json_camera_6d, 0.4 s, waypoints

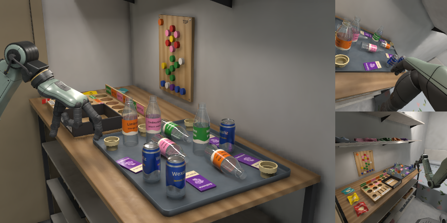R -267 62 1050, 4 96 26, 98 1 -19, 115, tips 19 -13 147, 30 125 149, 8 126 150, -13 49 80. Base. Camera 523, 0 -95 -31
{"arm": {"position": [-0.267, 0.062, 1.050], "rotation": [0.190, -0.265, 0.945, 0.981, 0.014, -0.193], "gripper": 0.115, "thumb": [0.019, -0.013, 0.147], "index": [0.030, 0.125, 0.149], "middle": [0.008, 0.126, 0.150], "ring": [-0.013, 0.049, 0.080]}, "base": [0.000, 0.000, 0.000]}

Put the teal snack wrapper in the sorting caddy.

{"arm": {"position": [-0.267, 0.061, 1.050], "rotation": [0.190, -0.265, 0.945, 0.981, 0.014, -0.193], "gripper": 0.115, "thumb": [0.019, -0.013, 0.148], "index": [0.030, 0.125, 0.149], "middle": [0.008, 0.126, 0.150], "ring": [-0.013, 0.049, 0.080]}, "base": [-0.007, -0.001, 0.199]}
